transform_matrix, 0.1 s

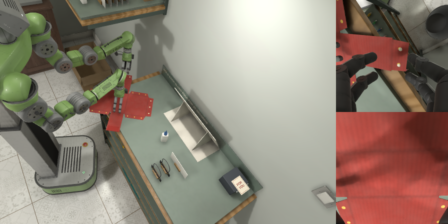R 464 157 834, -1 -1 -100, 24 97 -1, 126, tips 18 -101 127, 18 102 129, -18 102 129, -18 -102 129. L 521 411 885, -6 -28 -96, 22 93 -29, 48, tips 18 32 146, 18 -32 146, -18 -32 146, -18 31 146. Base. Camera 460 -813 2108, 21 55 -81, 98 -16 15
right matrix: -0.971 0.239 -0.006 0.464 0.239 0.971 -0.007 0.157 0.004 -0.008 -1.000 0.834; gripper: 0.126; thumb: 0.018 -0.101 0.127; index: 0.018 0.102 0.129; middle: -0.018 0.102 0.129; ring: -0.018 -0.102 0.129
left matrix: -0.973 0.220 -0.064 0.521 0.229 0.931 -0.283 0.411 -0.002 -0.291 -0.957 0.885; gripper: 0.048; thumb: 0.018 0.032 0.146; index: 0.018 -0.032 0.146; middle: -0.018 -0.032 0.146; ring: -0.018 0.031 0.146
base: 0.000 0.000 0.000

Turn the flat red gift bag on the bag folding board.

right matrix: -0.971 0.238 0.000 0.463 0.238 0.971 -0.003 0.157 0.000 -0.003 -1.000 0.817; thumb: 0.018 -0.101 0.128; ring: -0.018 -0.103 0.128
left matrix: -0.973 0.220 -0.065 0.521 0.229 0.931 -0.284 0.411 -0.002 -0.291 -0.957 0.885; thumb: 0.018 0.032 0.147; middle: -0.018 -0.032 0.147; ring: -0.018 0.032 0.146
